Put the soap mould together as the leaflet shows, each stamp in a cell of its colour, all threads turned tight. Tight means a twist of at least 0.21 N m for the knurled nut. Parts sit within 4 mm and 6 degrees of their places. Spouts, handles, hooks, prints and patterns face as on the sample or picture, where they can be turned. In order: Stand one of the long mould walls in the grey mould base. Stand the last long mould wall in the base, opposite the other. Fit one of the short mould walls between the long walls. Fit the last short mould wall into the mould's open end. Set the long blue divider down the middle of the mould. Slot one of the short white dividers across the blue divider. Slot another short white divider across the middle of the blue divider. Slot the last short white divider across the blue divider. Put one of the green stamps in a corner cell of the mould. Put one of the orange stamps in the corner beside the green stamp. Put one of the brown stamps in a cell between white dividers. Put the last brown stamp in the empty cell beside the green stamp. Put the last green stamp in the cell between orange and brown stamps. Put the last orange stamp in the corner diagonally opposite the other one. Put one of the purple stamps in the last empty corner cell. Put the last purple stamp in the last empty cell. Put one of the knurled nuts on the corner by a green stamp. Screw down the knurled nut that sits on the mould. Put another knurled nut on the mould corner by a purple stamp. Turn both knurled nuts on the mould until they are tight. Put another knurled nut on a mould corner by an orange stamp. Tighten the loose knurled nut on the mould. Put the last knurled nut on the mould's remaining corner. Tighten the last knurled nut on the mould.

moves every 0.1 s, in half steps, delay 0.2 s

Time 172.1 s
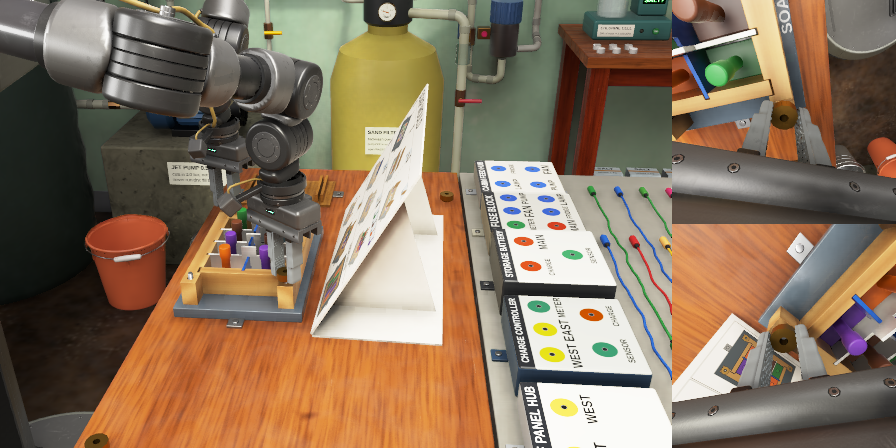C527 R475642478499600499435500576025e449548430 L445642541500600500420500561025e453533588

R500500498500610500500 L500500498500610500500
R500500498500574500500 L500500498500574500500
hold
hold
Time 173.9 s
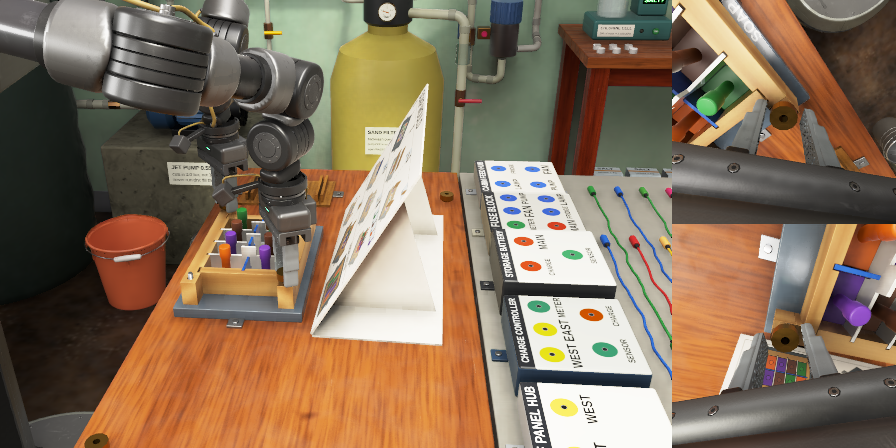C527 R475642477499600499457500590037e449547430 L445642541500600499439500579037e453533588

R498498500500384500500 L500500500500384500500
R500500500500384500500 L498500500500384500500
R500500500500384500500e507470511 L500500500500384500500
R500500500500384500500 L500500500500384500500
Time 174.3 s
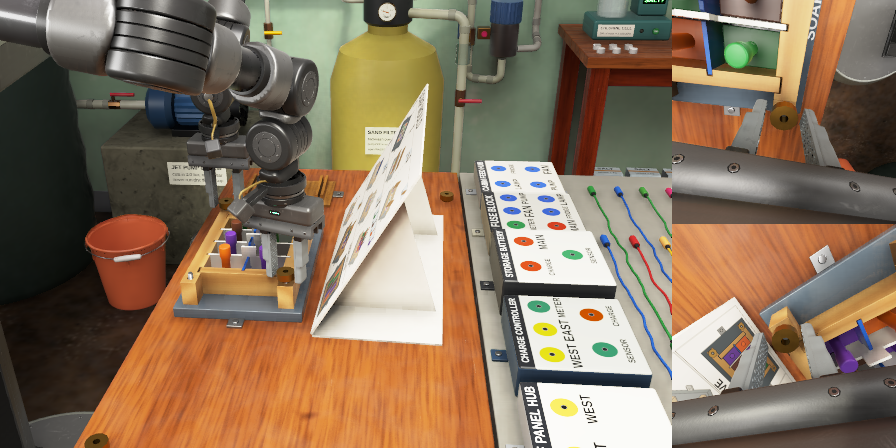C527 R475642477500600499406500534037e450542432 L445642541500600499401500512037e453538591

R500498500500384498500 L500500500500384500500e497516507
R500500502500384500500 L498500500500382500500
R500498500500382500500 L500500500500382500500
R500500500500384500500 L500500500500384500500
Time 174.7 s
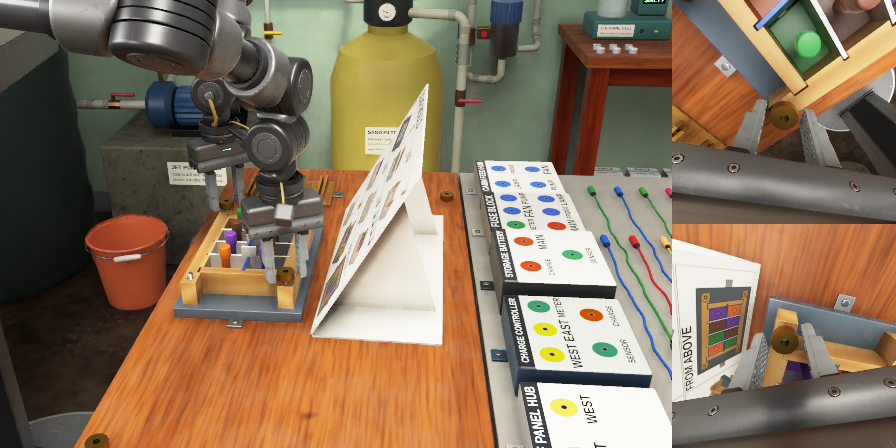C527 R475642477501600499410501457037e451537434 L445642541500600500421500439037e452542594

R500498500500382500500e500486502 L500500500500384500500
R500500502500384500500e500496500 L500500500500384500500e497512505
R500500500500386500500 L500500500500384500500e502494498
R500500500500384500500e500500498 L500500498500382500500
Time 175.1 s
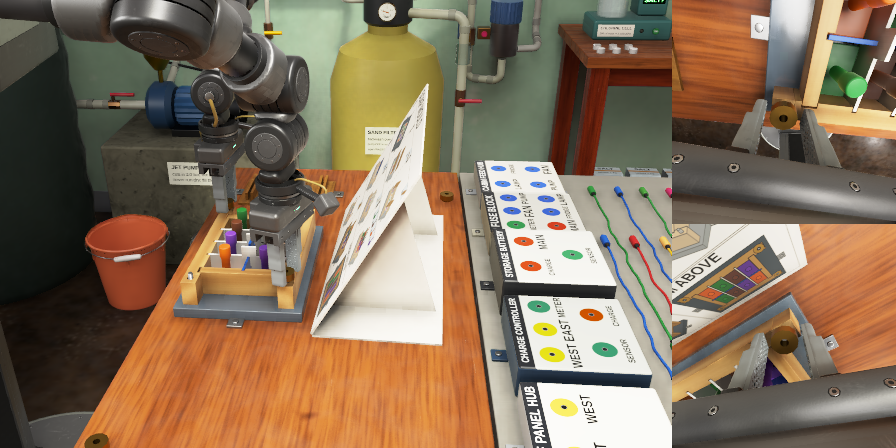C527 R475642478501600500467500406037e452533435 L445642541500600500488500401037e451546595

R500500500500384500500 L500500498500384500500
R500500500500384500500e498506492 L498500500500384502500e500500500
R500500500500384498500e499502496 L500500502500384500500e502492500
R498500500500384500500e499504496 L500498502500384500500
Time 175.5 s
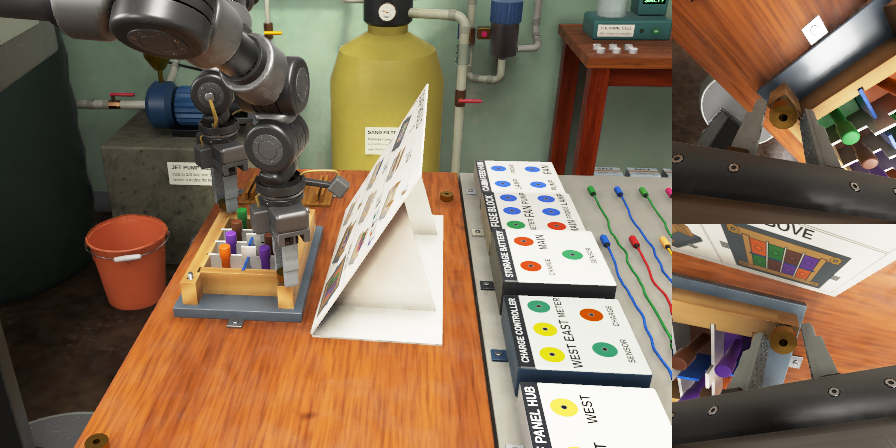C527 R475642477501600501543500410037e452533435 L445642541500600500562500422037e451547596

R498500498500384500500e500498502 L498500498500386500500e502494500
R498500500500386500500e500500500 L500500500500386500500
R500498500500384500500e500500500 L500498500500384500500
R500500500500384500500e500500502 L498500500500384500500e498506502
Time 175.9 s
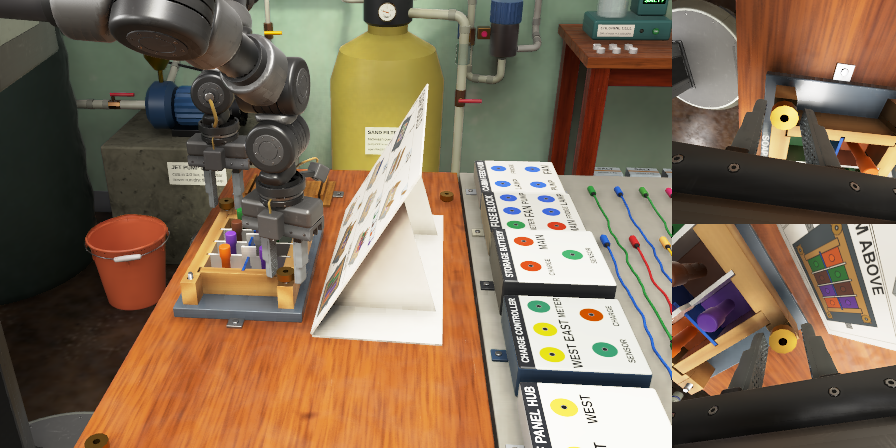C527 R475642477500600501594500467037e452533435 L445642541500600500599500488037e451547596

R500500500500384500500e500504500 L500500500500384500500e502494498
R500500500500392500500 L502500500500392500500
R500500500500428500500 L500500500500426500500
R500498500500468500500
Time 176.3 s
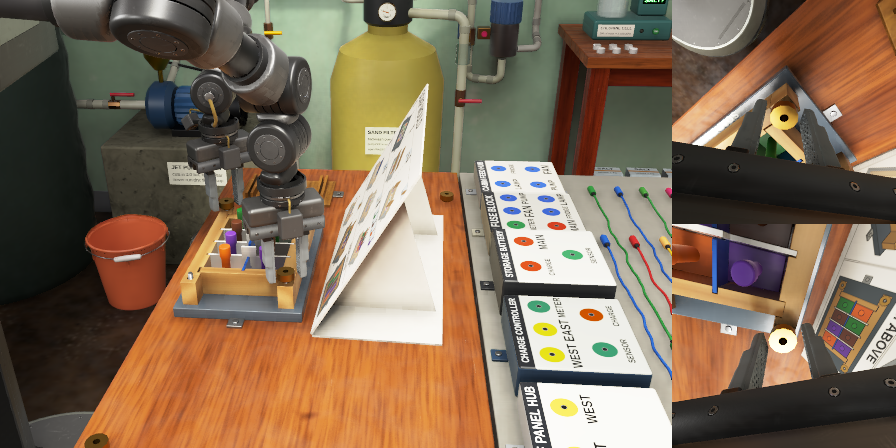C527 R475642478499600501591500543037e452533435 L445642541500600500579500561037e451547595

L500498500500494500500
R500500500500500500463 L500500500498500500463
hold
hold
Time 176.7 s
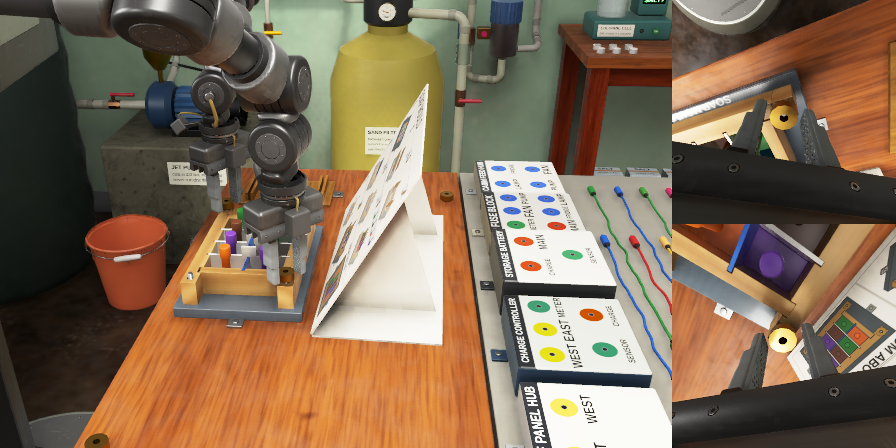C527 R475642478499600501578500562037e452532436 L445642541500600500563500578037e451548596

hold
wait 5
L500502500
R500502500500506500500 L500502500500508500500
R500502502500544500500 L500502500500544500500e504486489
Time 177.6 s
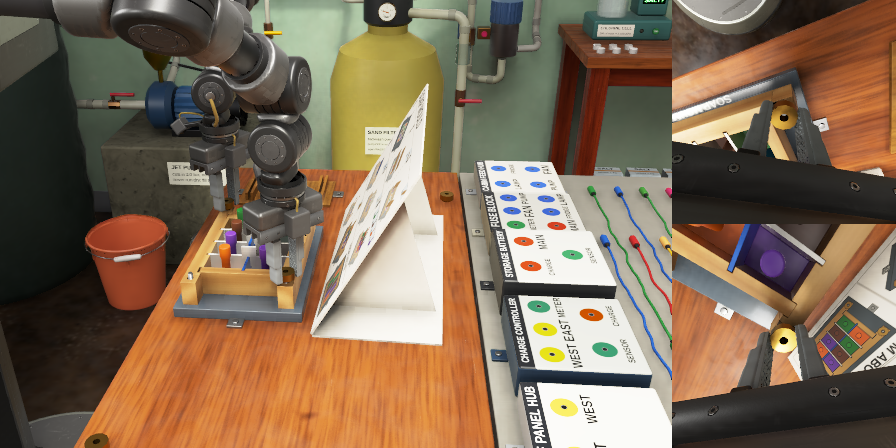C527 R475642477499600501578500562025e452532436 L445642541500600499563500578025e451548596

R500502502500584500500 L500502500500584500500
R500502502500610500500 L500502500502610500500
R500502502500616500500 L500502500500616500500
R502502502500618500500 L500502500500616500500
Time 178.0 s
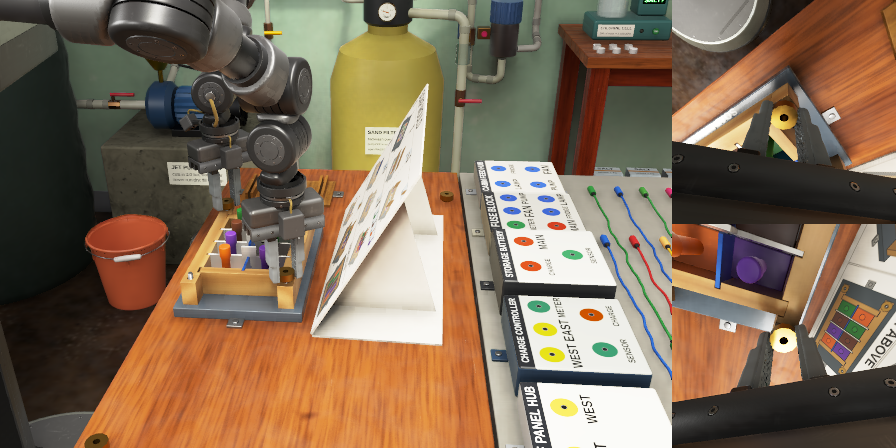C527 R475642477499600501595500531025e452534435 L445642541500600499586500550025e451546595

R502502502500618500500 L500502500500616500500e504478483
R502500502500618500500 L500502500500616500500
R504500501500616500500 L500502500500616498500
R504500501500616498500 L500502500500614498500
